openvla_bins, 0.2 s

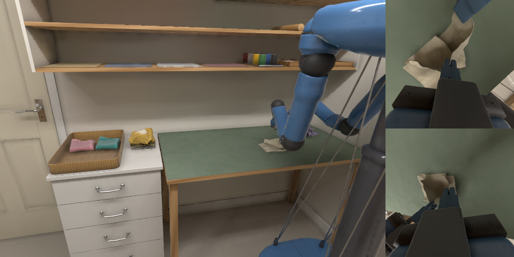R 631 -2 1450, -39 87 32, 90 29 32, 2. L 561 43 1389, 30 78 55, 76 15 -64, 2. Base. Camera 620, 2 -93 -36

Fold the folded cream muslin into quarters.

117 127 125 128 129 126 8 119 130 121 127 111 110 0 128 128 128
